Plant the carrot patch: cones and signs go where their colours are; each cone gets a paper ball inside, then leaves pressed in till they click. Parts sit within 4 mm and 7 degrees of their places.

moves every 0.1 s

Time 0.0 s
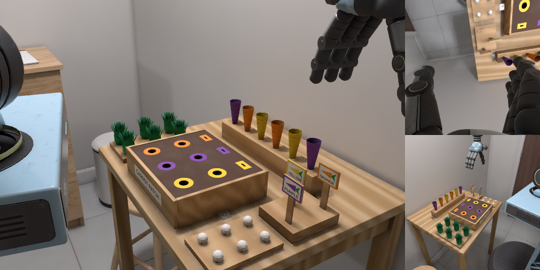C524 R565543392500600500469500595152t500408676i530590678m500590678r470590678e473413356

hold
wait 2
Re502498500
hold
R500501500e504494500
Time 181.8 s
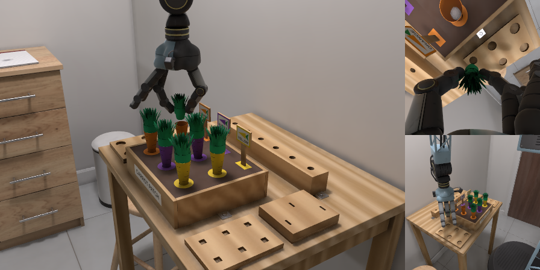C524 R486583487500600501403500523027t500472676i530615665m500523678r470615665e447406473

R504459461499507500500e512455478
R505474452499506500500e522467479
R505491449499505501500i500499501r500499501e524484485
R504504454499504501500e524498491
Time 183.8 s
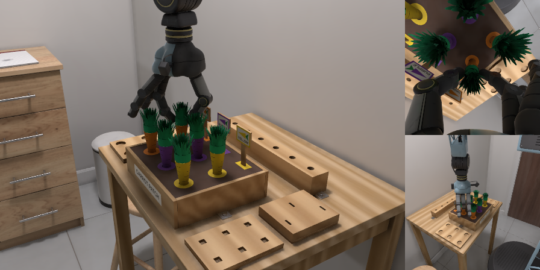C524 R488582460500600500406500534029t500471676i530613666m500524678r470613666e461401468

Rt500497500m500503500
Rt500494500i500503498m500508500r500503498
Rt500494500i500507495m500508500r500507495
Ri500509493r500508493
Rt500498500i500508494r500507494
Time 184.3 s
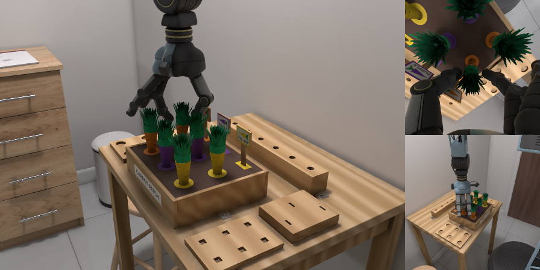C524 R488582460500600500406500534042t500466676i530618662m500531678r470620661e461401468

Ri500506496r500504496
R500499500t500498500m500503500
R500495500i500501499
R500491500r500505496
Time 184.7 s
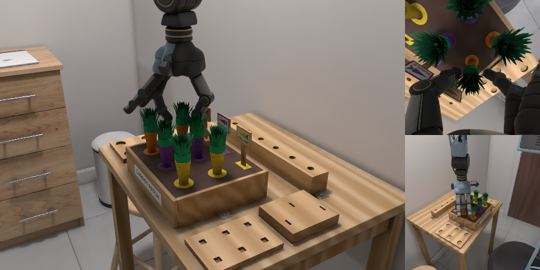C524 R488582460500600500406500534046t500464676i530623658m500534678r470619662e461401468

R500491499t500496500m500504500
R500492499t500498500i500503497m500502500
R500493500t500495500m500505500r500504496
R500492500t500498500m500501500
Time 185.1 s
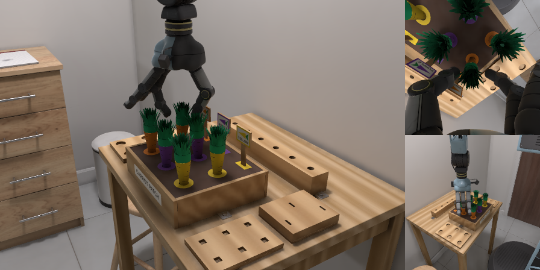C524 R488578460500600500406500534052t500461676i530622659m500537678r470622659e462397466

R500492499t500495500m500504500
R500489499t500498500m500501500r500504496
R500483499t500495500m500505500r500503497
R500478500t500498500m500502500
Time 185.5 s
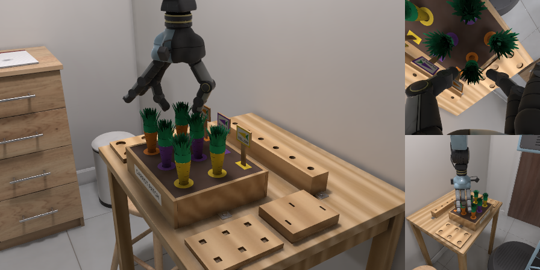C524 R488573460500600500406500534058t500458676i530622659m500539678r470621660e462392463

R500476500t500497500m500503500
R500478500t500502500i500503498m500497500
R500484499t500503500i500502498m500494499
R500490499t500512498i500499501m500482496r500501499
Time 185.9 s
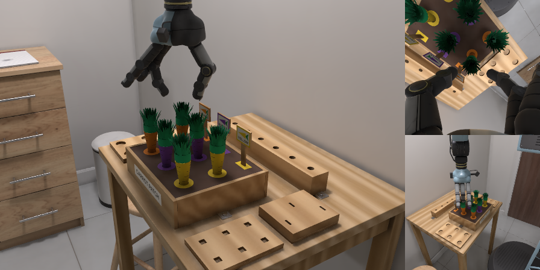C524 R488565460500600500406500534059t500457676i530623658m500539678r470620661e459384459

R500494500t500502500i500501499m500498500r500504496
R500495500t500504500i500501499m500499501
Rt500503501m500501502
hold
